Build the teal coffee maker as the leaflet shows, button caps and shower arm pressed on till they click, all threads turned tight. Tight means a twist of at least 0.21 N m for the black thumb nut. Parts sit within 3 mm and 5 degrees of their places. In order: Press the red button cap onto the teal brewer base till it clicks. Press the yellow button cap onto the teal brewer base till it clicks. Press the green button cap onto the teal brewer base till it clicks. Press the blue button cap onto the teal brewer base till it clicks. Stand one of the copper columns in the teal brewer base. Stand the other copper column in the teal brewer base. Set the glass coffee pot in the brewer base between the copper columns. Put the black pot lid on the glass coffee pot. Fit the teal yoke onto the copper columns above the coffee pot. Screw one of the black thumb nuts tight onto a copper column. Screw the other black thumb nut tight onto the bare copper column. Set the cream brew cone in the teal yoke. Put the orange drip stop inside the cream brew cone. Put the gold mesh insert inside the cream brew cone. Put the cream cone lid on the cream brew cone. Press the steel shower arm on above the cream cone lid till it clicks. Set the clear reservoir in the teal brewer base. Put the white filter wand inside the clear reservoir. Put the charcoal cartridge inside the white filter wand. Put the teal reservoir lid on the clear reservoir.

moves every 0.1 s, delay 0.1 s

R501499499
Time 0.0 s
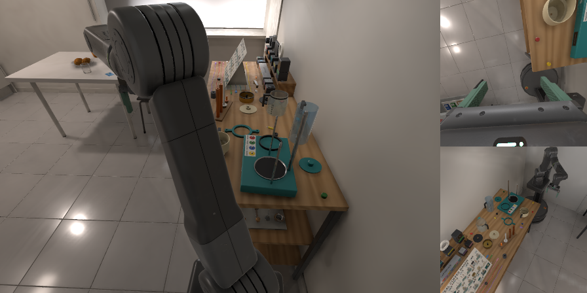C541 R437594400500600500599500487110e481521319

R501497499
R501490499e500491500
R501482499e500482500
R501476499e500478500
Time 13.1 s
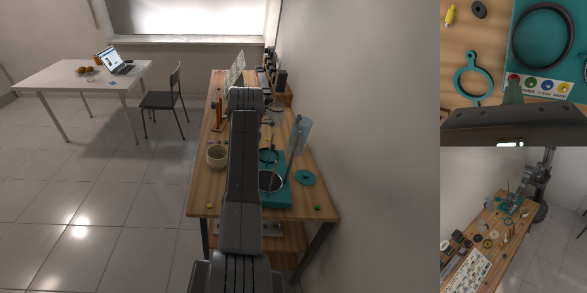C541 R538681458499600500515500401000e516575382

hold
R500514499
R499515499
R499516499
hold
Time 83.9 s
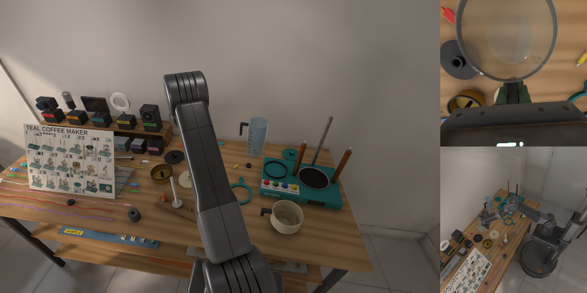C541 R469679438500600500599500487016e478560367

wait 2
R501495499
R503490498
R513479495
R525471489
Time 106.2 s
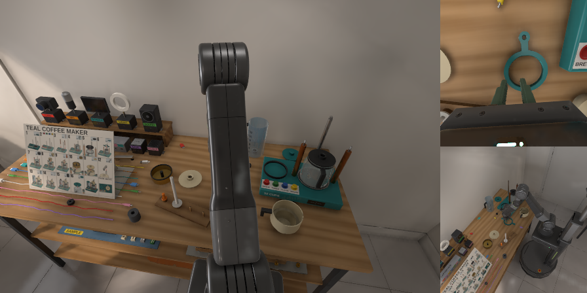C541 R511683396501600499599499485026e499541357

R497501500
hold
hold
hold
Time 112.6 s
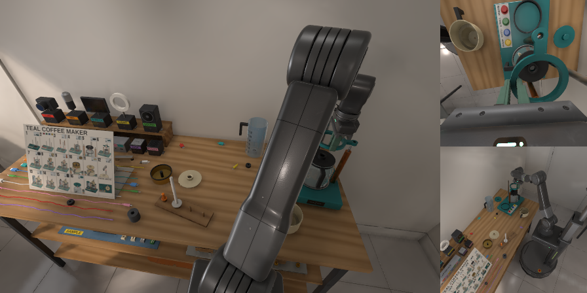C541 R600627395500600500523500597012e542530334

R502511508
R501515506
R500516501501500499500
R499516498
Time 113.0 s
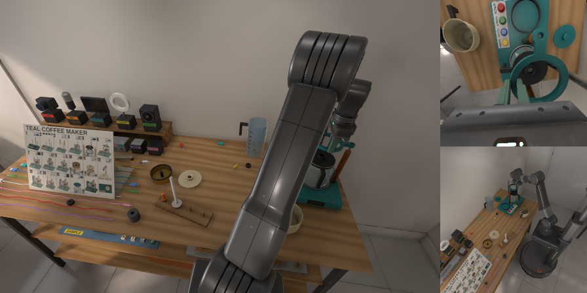C541 R601633398500600500523500597012e543533338

R499516499
R499510500
hold
hold
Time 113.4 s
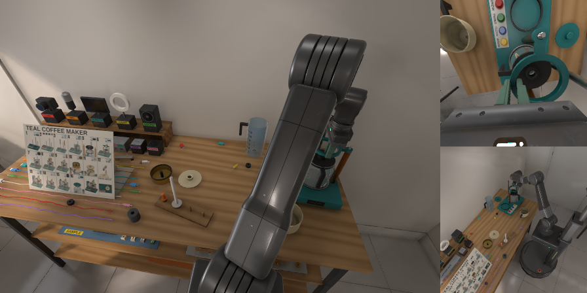C541 R601638398501600500523499597012e544534339

hold
R499499499500500500510
hold
hold
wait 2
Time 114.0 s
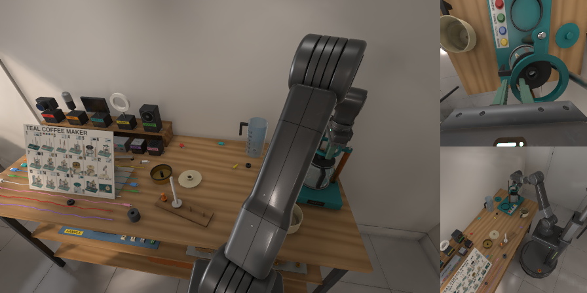C541 R601638398501600500523500597022e544534339

hold
R499493499
R496486500500500500520
R484479508500505500500
R471476517500512500500
R461481524500516500500
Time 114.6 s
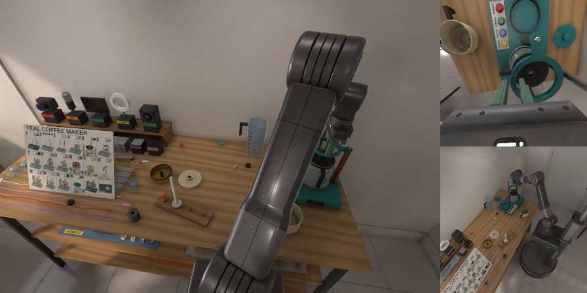C541 R596632400501600500528500596022e539531338

R456490526500517500500
R454500527500518501500
R455506527500518501500
R459517525500517500500
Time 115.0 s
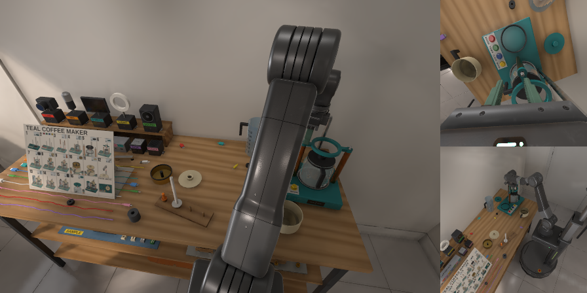C541 R580628410501600500550500587042e533531340

R461526523500516500500
R462530522501515500500
R463531522501515500500
R463531522500515501500
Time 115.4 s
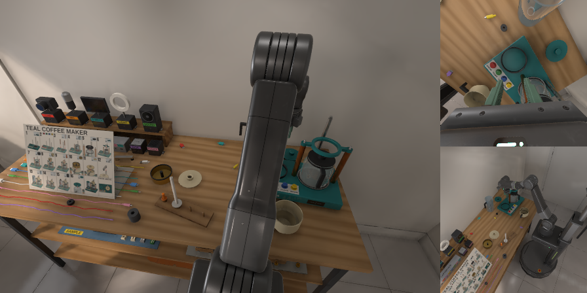C541 R562639421501600500570500572042e526535348

R463531522500515501500
R463531522501515500500
R464532522501514500500
R468536519500513500500
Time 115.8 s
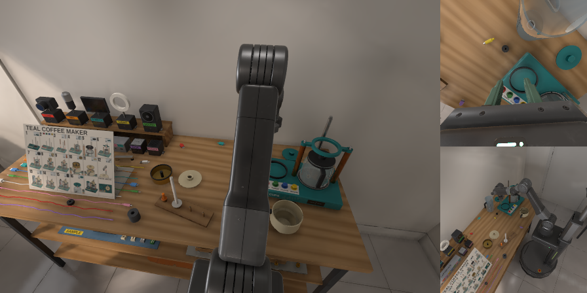C541 R546653431500600500585500553042e519543358

R474541515500511500500
R483546509501507500500
R492547504
R498539500
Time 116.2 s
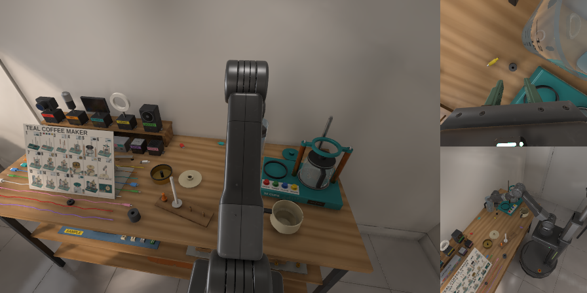C541 R534671438501600499592500539042e514554369

R500527499
R500513499
R500504499
hold
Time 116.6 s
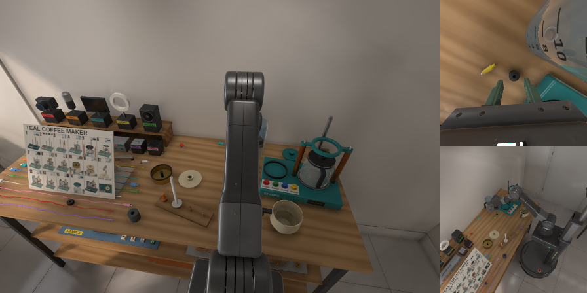C541 R534685438501600500592500539042e514562374

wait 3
R501498499
R502498499
R501499499
hold
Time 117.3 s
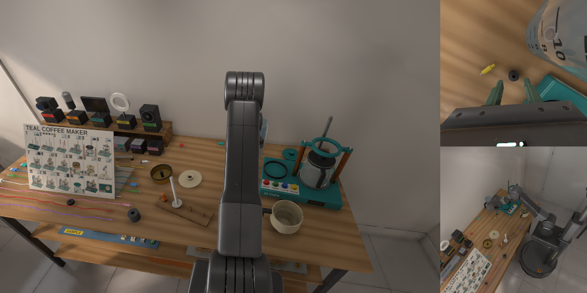C541 R534684438500600500592500539042e514562374

hold
R500512499500501500500
R500524500
R500526500
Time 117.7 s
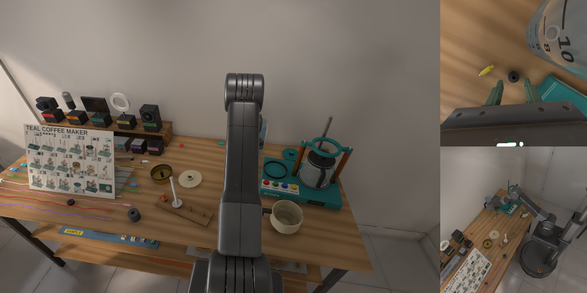C541 R534688438500600500593500538042e514563375

R500520499
R500510499
R500502499
hold
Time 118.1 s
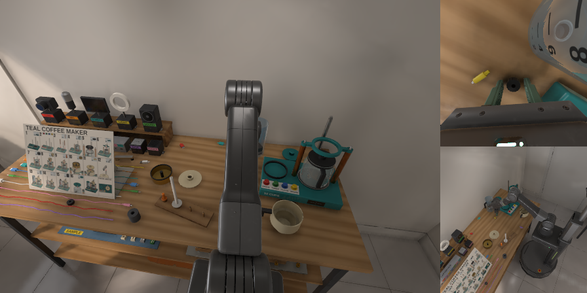C541 R534695438500600500593500538042e514569378

R500499499500500501460
R500499499500500501460
R500499499500500500460
hold
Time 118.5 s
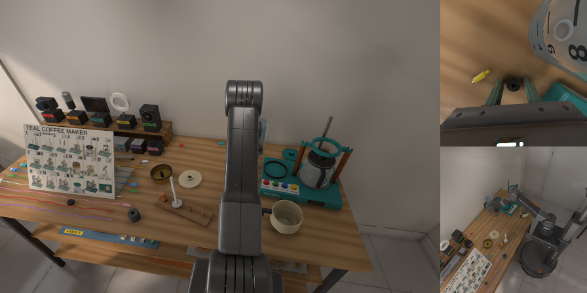C541 R534695438500600500592500538041e514569378

R499499499500500500460
hold
hold
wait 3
R500496499
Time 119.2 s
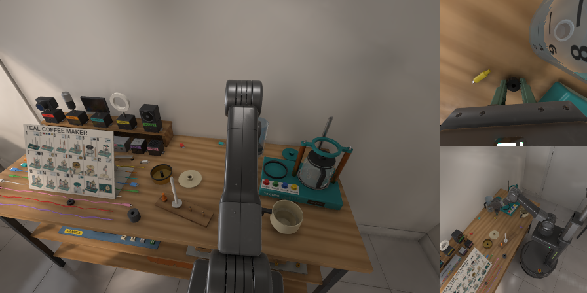C541 R534695438500600500592500538027e514569378

R500489499
R500474500
R500460500
R501451498
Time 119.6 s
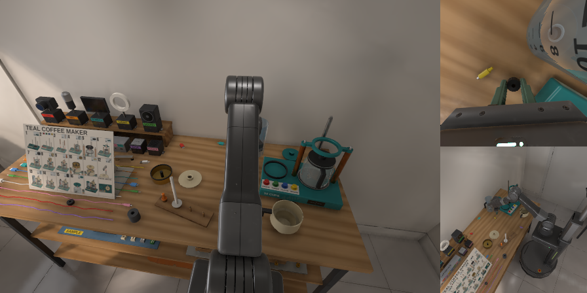C541 R534688438500600500592500538027e514565376

R502447498
R509447496500501500500
R518450492500502500500
R528457488500503500500
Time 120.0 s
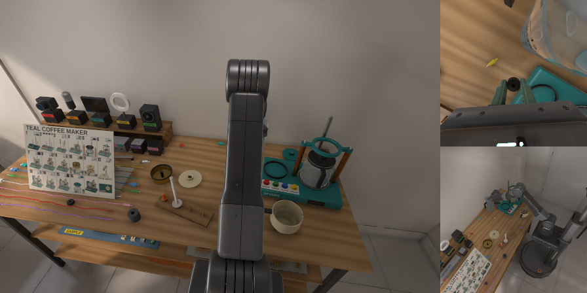C541 R537665437500600500593500537027e515552367

R536463485499504500500
R540466484499505500500
R541467483500505500500
R540468483500504500500
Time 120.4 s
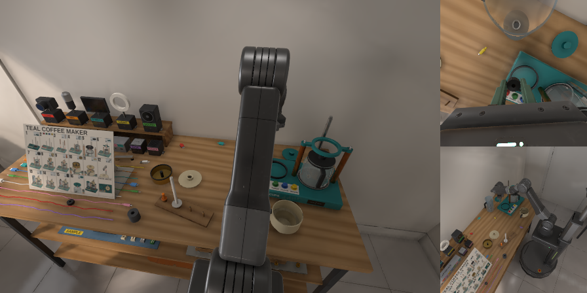C541 R553648432499600500595501531027e522543358

R541468483500504499500
R542468483500505499500
R542470483500505500500
R544475482500505500500
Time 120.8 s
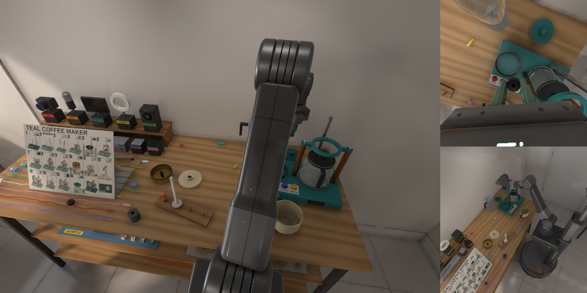C541 R572634425500600500597500524027e530538351

R546481481499505500500
R548487480499506500500
R549492480500506499500
R549495479500506499500
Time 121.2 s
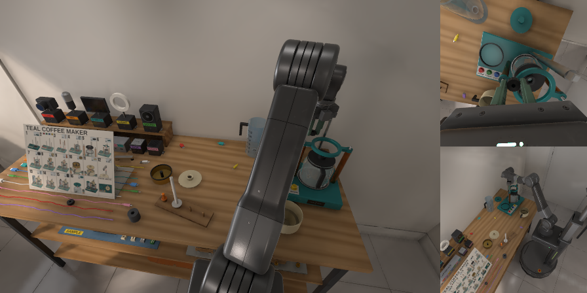C541 R593627417499600499599501516027e539538347

R549497479500505500500
R549499480500505500500
R547499481500505499500
R537498484500505499500
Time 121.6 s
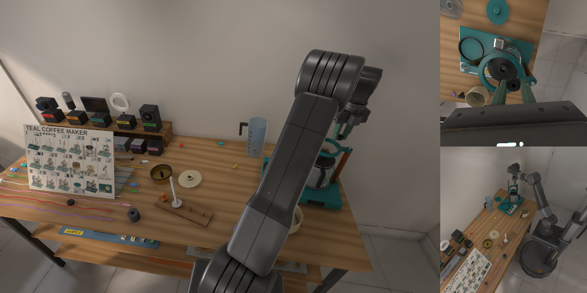C541 R615626409499600499600501508027e551542346

R525498489
R512499494500501499500
hold
hold
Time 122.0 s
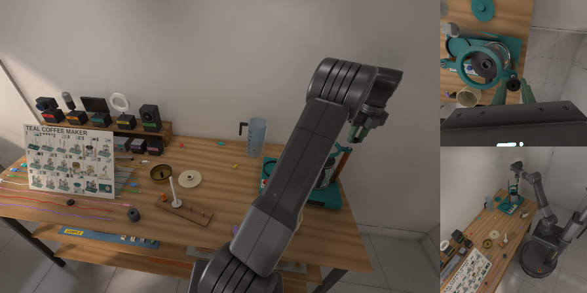C541 R625626405500600499600500504027e557546345

hold
hold
R498499499
hold
hold
R498499499
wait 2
R499508499
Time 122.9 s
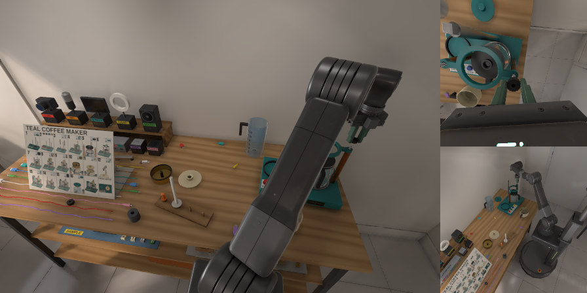C541 R624626405500600499600500504027e557545345

R499517499501501501500
R499518500
R499512499500500500500
R498506499
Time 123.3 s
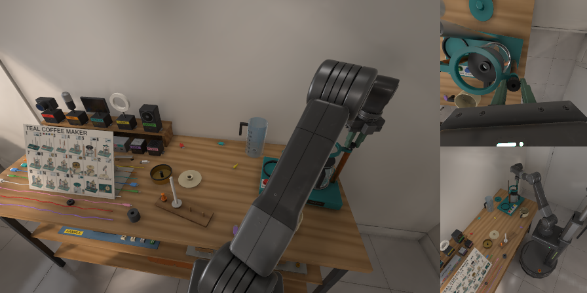C541 R624633405499600500600501503027e558547346

hold
hold
R498500499500522500500
R498500499500544500500
R499500499500551500500
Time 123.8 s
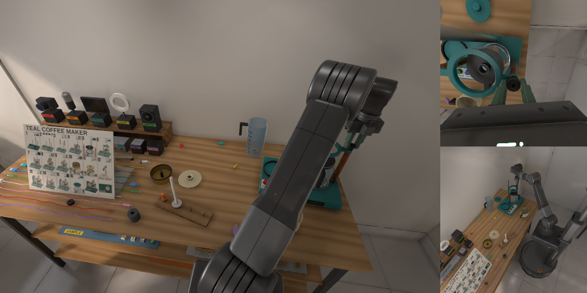C541 R625633405499600500599501490027e558547346

R499500499500552500500
R499500499499552500500
R499500499499552500500
R499500499500552500500
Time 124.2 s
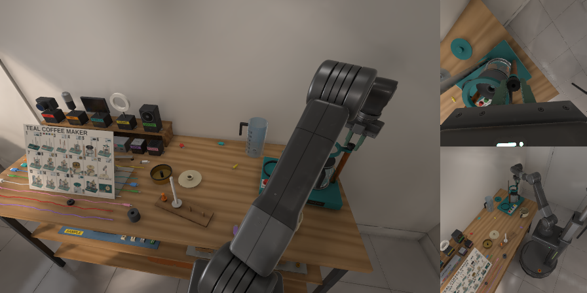C541 R625633405499600500563500422027e558547346

R499500499500552500500
R499499499499552500500
R499499498499552500500
R499499498499552500500
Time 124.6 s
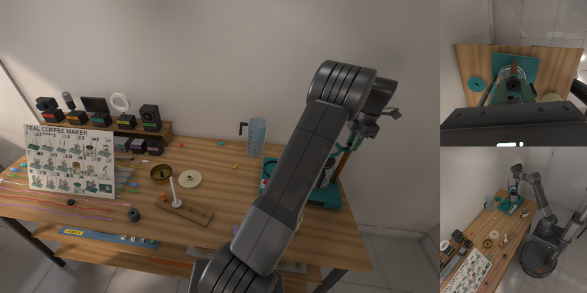C541 R625634405499600500489500401027e558547346

R499499498499552500500
R499499498499552500500
R499499498499552500500
R499499498499552500500
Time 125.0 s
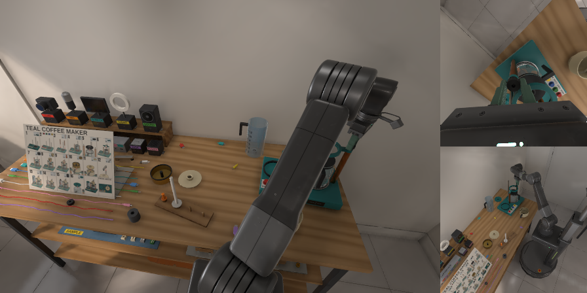C541 R625634405500600500421500439027e558547346

R498498498499552500500
R498498498499552501500
R498498498499548501510
R498498498499529500508
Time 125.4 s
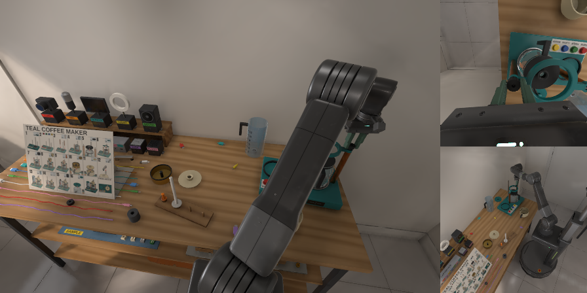C541 R624634405500600500401500514027e558547346

R498498498500510500500
hold
hold
R499499500
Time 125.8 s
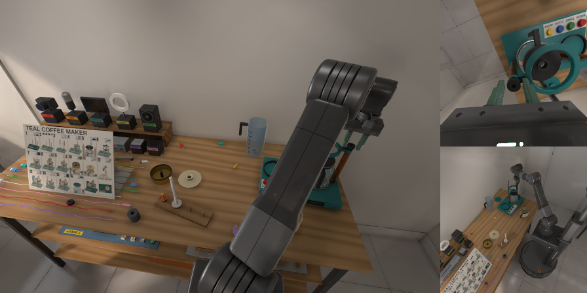C541 R624633405500600500408500539035e558547346

R499500500499496500500
R499499500500477500500
R499499499500457500500
R499498499500448500500
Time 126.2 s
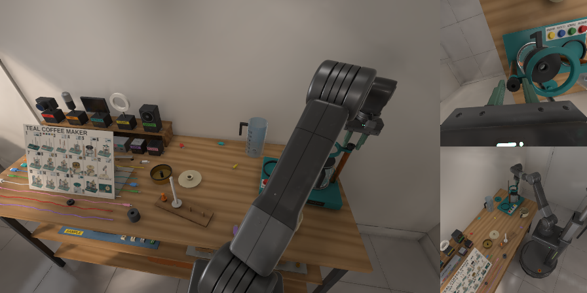C541 R624634405500600500403500525035e558547346

R498499499500446500500
R499499499501446500500
R499499499501447500500
R499499499500447500500
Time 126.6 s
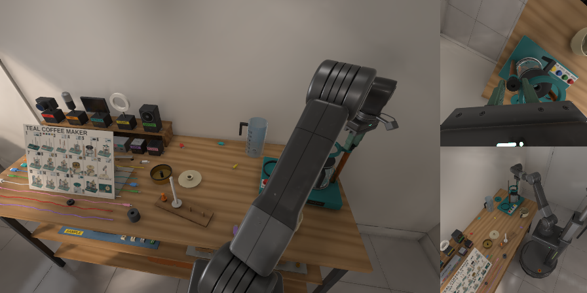C541 R624633405500600500415500447035e558547346

R498499499500446500500
R499499499500446500500
R499499499500447500500
R499499499500447500500
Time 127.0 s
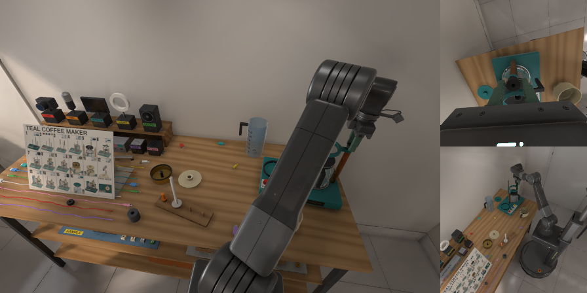C541 R624633405500600500481500402035e558547346

R499499499500446500500
R499499499500446500500
R498499499500447500500
R498498499501447500500
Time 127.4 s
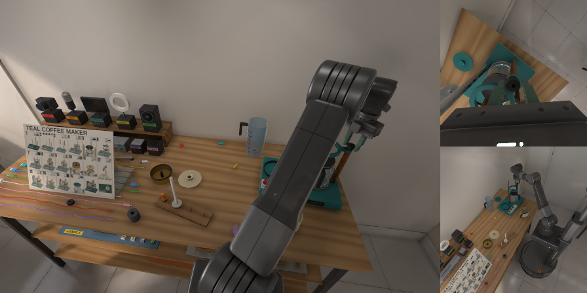C541 R625634405500600500559500419035e558547346

R499498499501446500500
R499499499500446500500
R499500500500446500500
R499499500500446500500
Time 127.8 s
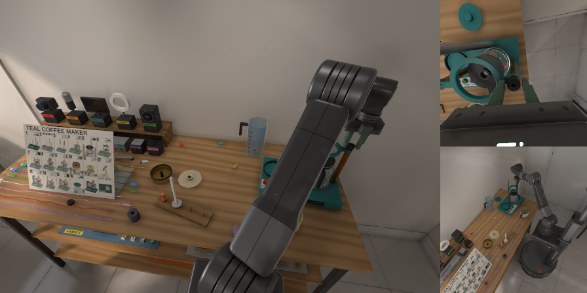C541 R624633405499600500599501488035e558547346

R499499499500447500500
R499499499501447500500
R499499499501446500500
R499498498500446500500
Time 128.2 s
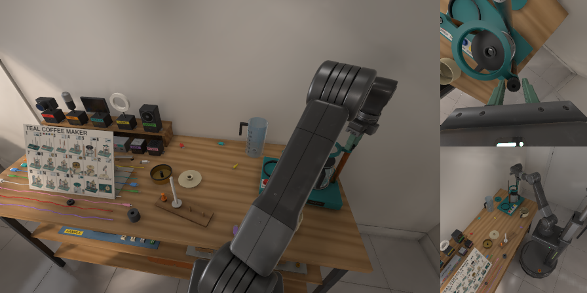C541 R625634405499600500576501565035e558547346

R498499499500447500500
R498499500501447500500
R499499499501446500500
R499499499501446500500
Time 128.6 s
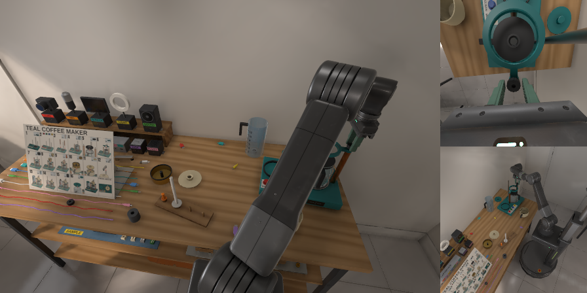C541 R624634405499600500504501600035e558547346

R499499499501450500500
R499499499500470499500
R499498499500490499500
hold
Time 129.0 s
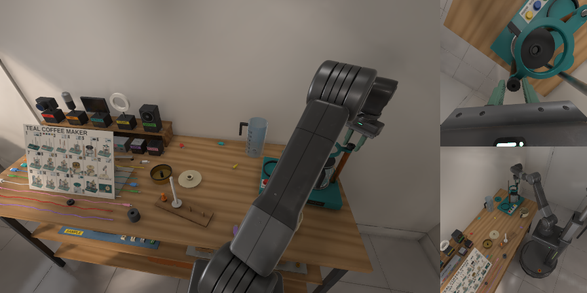C541 R625633405500600500441500581035e558547346

R499499499500500500465
hold
hold
hold
hold
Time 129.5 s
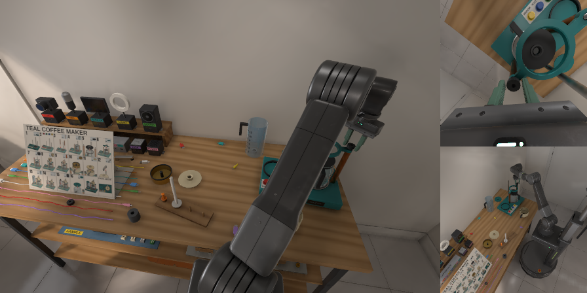C541 R625633405500600499440500580035e558547346

hold
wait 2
R498499499500523500500
R498499499500546500500
R498499499500553500500
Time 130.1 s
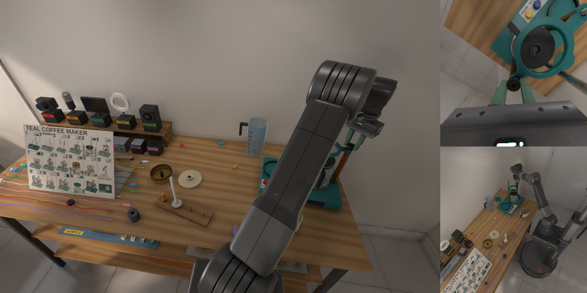C541 R624633405500600500452500588027e558547346

R498499499500553500500
R498499499500554500500
R498499499500554500500
R498499499500553500500
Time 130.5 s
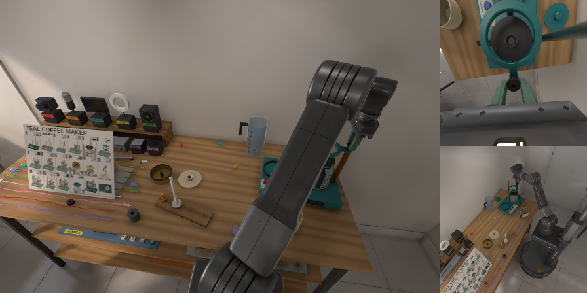C541 R624633405500600500531500595027e558547346

R498499499499553500500
R498499499499554500500
R498499499500554500500
R498499499500554500500
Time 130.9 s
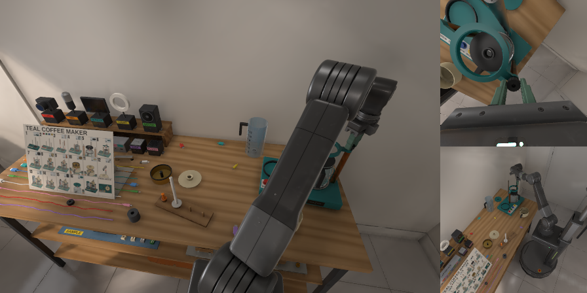C541 R624634405500600500591500542027e558547346

R498499499499554501500
R498499499500553501500
R498499499500553500500
R498499499500554500500
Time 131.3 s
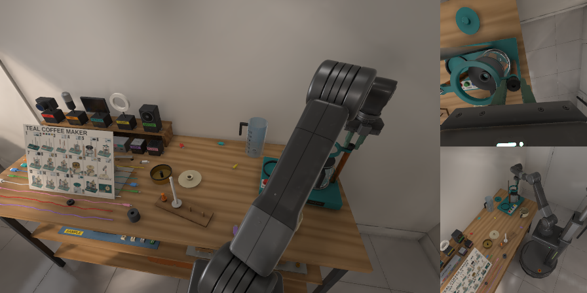C541 R624634405500600500593500462027e558547346

R498499499500554501500
R498499499500554501500
R498499499500554500500
R498499499500553500500
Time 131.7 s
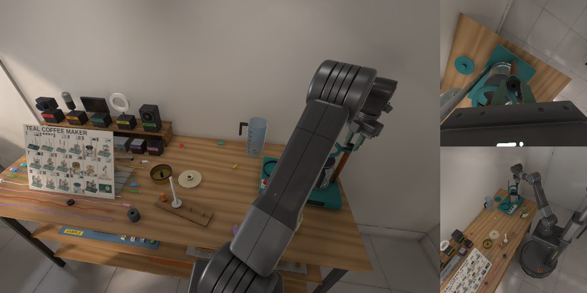C541 R624634405500600500535500406027e558547346

R498499499500553500500
R498499499500554500500
R498499499500554501500
R498499499499554501500
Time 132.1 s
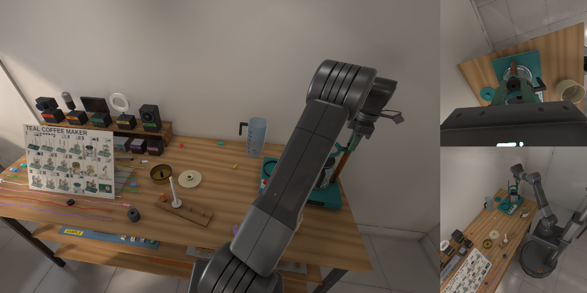C541 R624634405500600500455500410027e558547346

R498499499499554500500
R498499499499553500500
R498499499500553500500
R498499499500554500500
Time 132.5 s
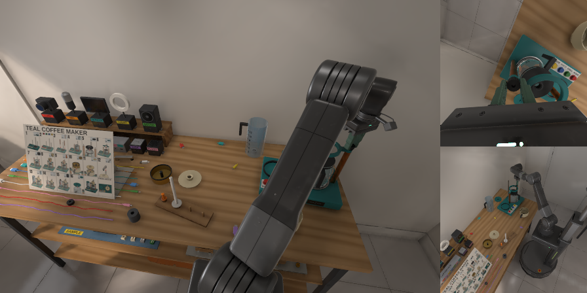C541 R624634405500600500404500472027e558547346

R498499499500550501510
R498499499500531500508
hold
hold
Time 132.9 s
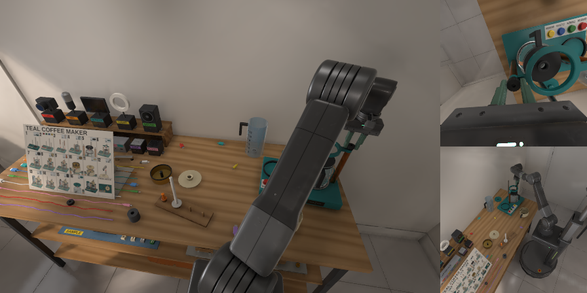C541 R624634405500600500407500538027e558547346

R499499499500500500500
hold
R499499499500496500500
R499499499500477500500
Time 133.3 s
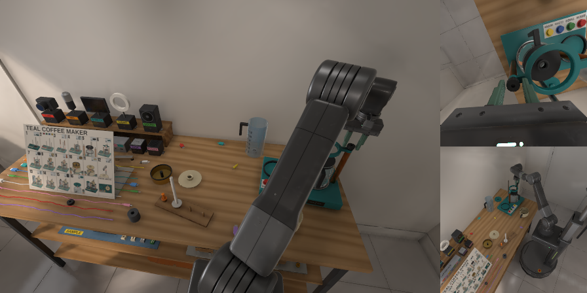C541 R624634405500600500408500539035e558547346

R499499499500457500500
R499499499500448500500
R499499499500447500500
R499499499501446500500
